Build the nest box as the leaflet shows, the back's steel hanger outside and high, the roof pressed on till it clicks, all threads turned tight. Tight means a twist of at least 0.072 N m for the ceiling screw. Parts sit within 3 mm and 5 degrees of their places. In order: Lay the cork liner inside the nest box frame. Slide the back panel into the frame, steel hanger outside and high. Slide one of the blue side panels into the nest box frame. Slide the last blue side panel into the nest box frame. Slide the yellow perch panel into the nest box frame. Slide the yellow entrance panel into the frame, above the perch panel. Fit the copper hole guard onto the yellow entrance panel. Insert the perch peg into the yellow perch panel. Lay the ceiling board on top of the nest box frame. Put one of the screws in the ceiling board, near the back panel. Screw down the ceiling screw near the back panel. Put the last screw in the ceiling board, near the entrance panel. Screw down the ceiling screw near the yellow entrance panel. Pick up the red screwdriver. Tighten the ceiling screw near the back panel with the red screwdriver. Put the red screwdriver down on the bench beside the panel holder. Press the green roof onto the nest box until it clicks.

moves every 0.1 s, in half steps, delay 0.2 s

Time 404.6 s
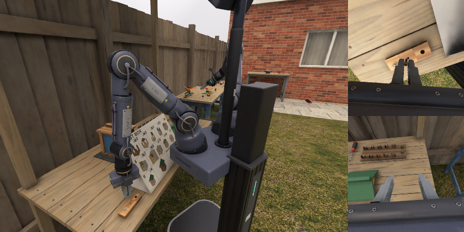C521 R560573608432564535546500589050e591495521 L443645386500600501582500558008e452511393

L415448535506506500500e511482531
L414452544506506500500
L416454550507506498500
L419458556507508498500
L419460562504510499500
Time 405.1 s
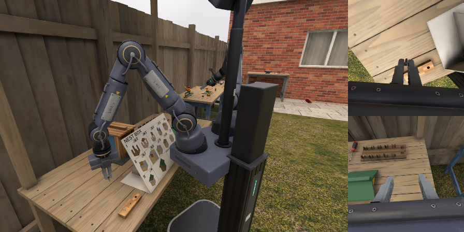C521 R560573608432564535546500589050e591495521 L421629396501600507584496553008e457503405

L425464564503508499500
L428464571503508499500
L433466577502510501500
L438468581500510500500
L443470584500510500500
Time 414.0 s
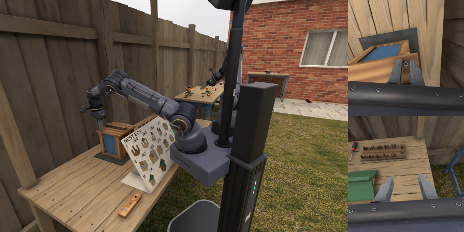C521 R560573608432564535546500589050e591494521 L379616487500600500417500555015e433532435

L503498499500396500500
L503500499500396500500
L503500499500398500500
L503498499500396500500
L501498498500394500500
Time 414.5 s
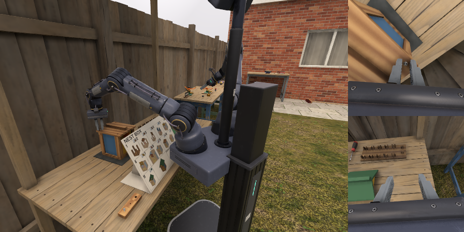C521 R560573608432564535546500589050e591494521 L379616487500600500408500462015e434530438

L503498499500398500500
L503498499500396500500
L503498499500396500500
L501498498500396500500
L501498498500396500500
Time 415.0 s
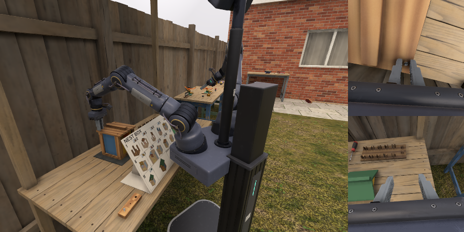C521 R560573608432564535546500589050e591494521 L379616487500600500481500402015e437528443

L500498500500396500500e505500512
L501500498500396500500
L503500499502396501500
L503498499502396501500
L501498498500396500500
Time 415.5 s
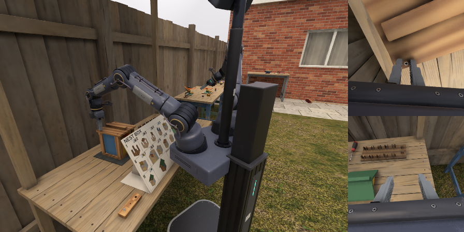C521 R560573608432564535546500589050e591494521 L379616487500600500572500430015e439527447

L503498499500396500500
L503500499500404500500
L501498498500442500500
L501498498500478500500
hold
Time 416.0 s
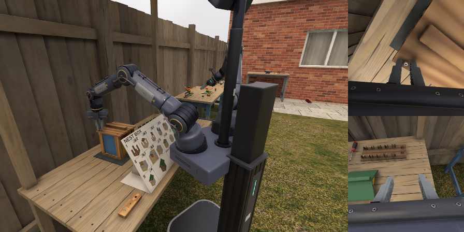C521 R560573608432564535546500589050e591494521 L379616487500600500599500515015e442525452

L501498498500500500485
hold
hold
hold
L501500498500508500500
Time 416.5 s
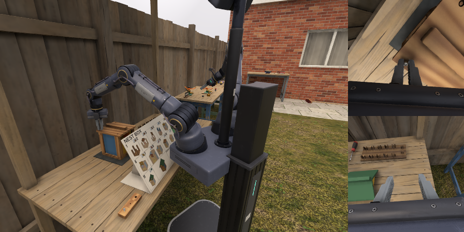C521 R560573608432564535546500589050e591494521 L379615487500600500598500519008e442526452

L501500498500544500500
L501500498500582500500
L501500498500602500500
L501500498502604501500
L499500497502604501500
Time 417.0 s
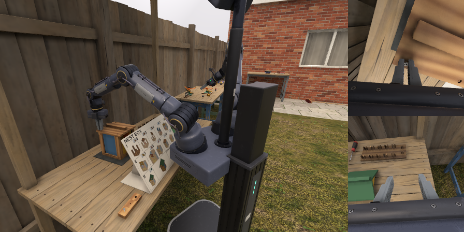C521 R560573608432564535545500589050e591494521 L379615487500600500597500477007e441526451

L499500497500602500500
L499500497500602500500
L499500497502606501500e486510479
L499500497502604501500
L499500497501602503500
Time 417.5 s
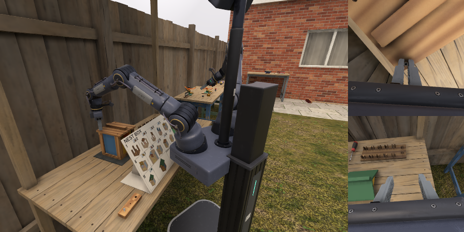C521 R560573608432564535545500589050e591494521 L379615487501600500534500406007e439527446

L499500497501604503500
L498500499500604500500
L498500499500604500500
L498500499502604501500
L500500500502602501500
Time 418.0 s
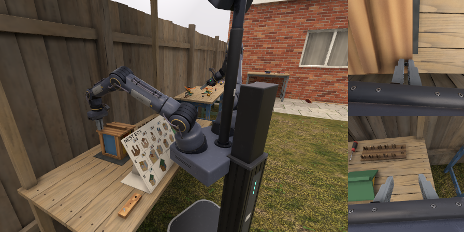C521 R560573608432564535545500589050e591494521 L379616487501600500440500420007e436529441

L500500500502604501500
L500500500502604501500
L500500500502602501500e489514484
L500500500502604501500
L500500500502602501500
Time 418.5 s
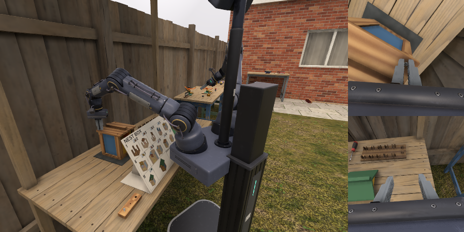C521 R560573608432564535545500589050e591494521 L379616487501600500400501505007e434531438

L500500500502604501500
L500500500502602501500
L503500499502604501500
L503500499501604503500
L503500499502604501500
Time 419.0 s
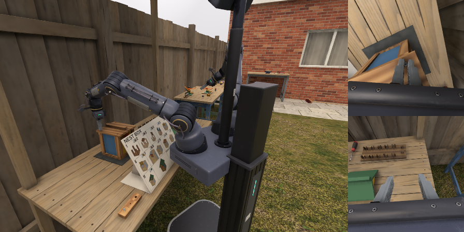C521 R560573608432564535545500589050e591494521 L379616487501600500449500586007e432534434

L503500499500602500500e489520488
L503500499500604500500
L503500499500596500510
L501500498500560500508
hold
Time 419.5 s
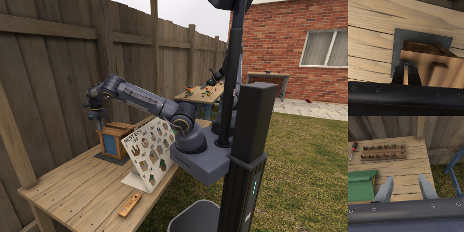C521 R560573608432564535546500589050e591494521 L379616487500600500543500590007e430537431

hold
hold
L503498499
hold
hold
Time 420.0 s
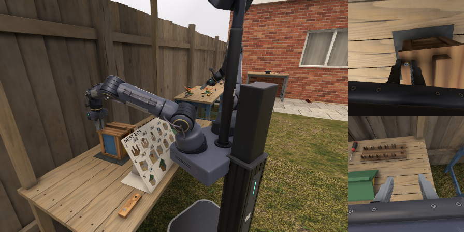C521 R560573608432564535545500589050e591494521 L379616487500600500558500581017e429538430

hold
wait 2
L503498499500458500500
L503498499500414500500
L501498498500398500500
L501498498500398500500
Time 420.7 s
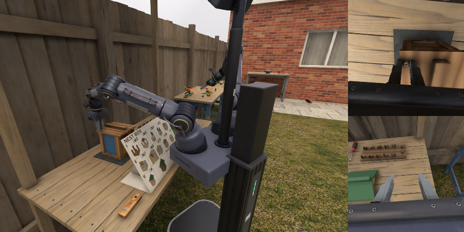C521 R560573608432564535546500589050e591494521 L379616487500600500538500592015e430537430

L503498499500398500500
L503498499500396500500
L501498498500398500500
L501498498500396500500e505496510
L501498498500396500500
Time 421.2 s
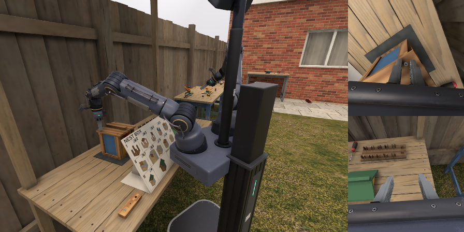C521 R560573608432564535546500589050e591494521 L379616487500600500444500583015e432534433

L503498499500398500500
L503498499500398500500
L503498499500396500500
L501498498500396500500
L501498498500394500500
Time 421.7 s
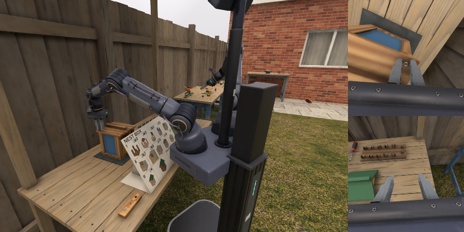C521 R560573608432564535546500589050e591495521 L379616487500600500400500500015e434531436

L501498498500394500500
L503498499501396498500e504498514
L503498499501398498500
L501500498500398500500
L500498500500398500500
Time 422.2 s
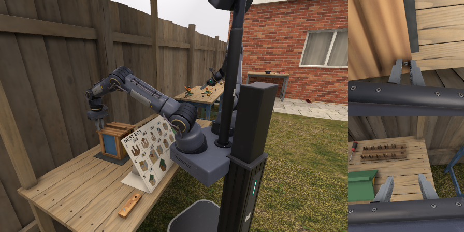C521 R560573608432564535546500589050e591495521 L379616487501600500446501416015e436529441

L503498499500396500500
L503498499500396500500
L501498498500398500500
L501498498500396500500e504500514
L503500499500396500500
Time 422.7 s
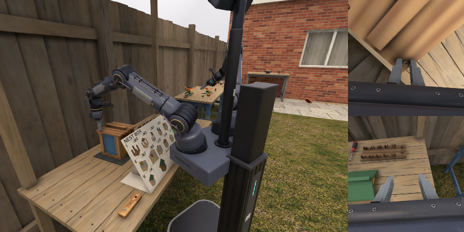C521 R560573608432564535546500589050e591495521 L379616487500600500540500408015e438527445

L503500499500398500500
L503498499500398500500
L501498498500398500500
L501500498500404500500
L501498498500438500500
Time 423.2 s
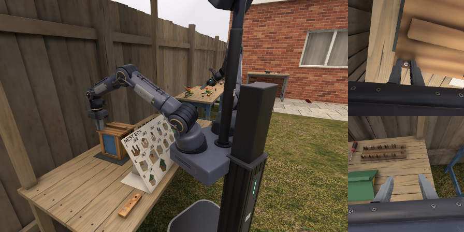C521 R560573608432564535546500589050e591494521 L379616487500600500598500482015e441526450

hold
hold
L503498499500500500485
hold
hold
hold
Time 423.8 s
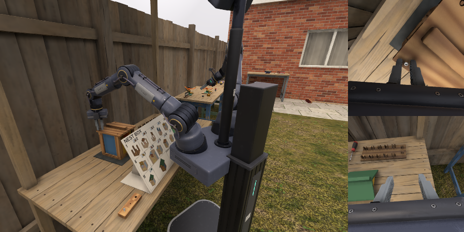C521 R560573608432564535546500589050e591494521 L379616487500600500598500519015e442526452

hold
hold
L501500498500508500500
L501500498500544500500
L501500498500582500500
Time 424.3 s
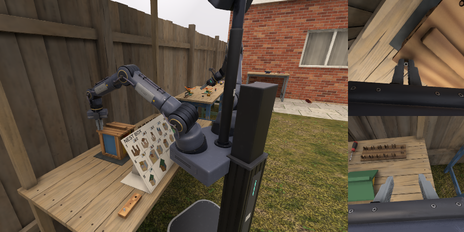C521 R560573608432564535546500589050e591494521 L379616487500600500598500519007e442526452

L501500498502600501500
L501500498502604501500
L501500498500604500500
L501500498500604500500
L501500498500602500500
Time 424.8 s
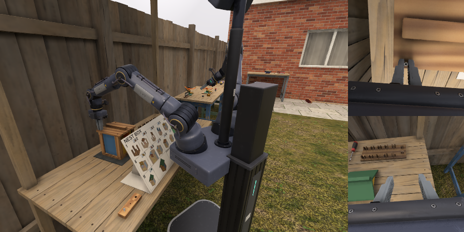C521 R560573608432564535545500589050e591494521 L379616487500600500586500450007e440526449

L501500498500604500500e486510479
L499500497502604501500
L499500497502604501500
L499500497500604500500
L501500498500602500500
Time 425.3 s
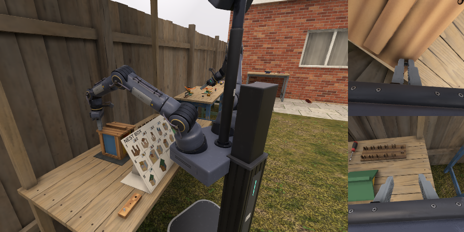C521 R560573608432564535545500589050e591494521 L379616487501600500506500400007e437528443

L501500498502602501500
L500500500502604501500
L500500500502606501500
L500500500500604500500
L500500500500602500500
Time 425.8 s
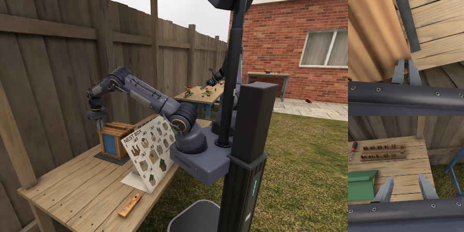C521 R560573608432564535545500589050e591494521 L379616487501600500420501440007e435529439

L500500500502604501500
L500500500502604501500
L501500498502604501500e490514484
L501500498502602501500
L501500498502602501500
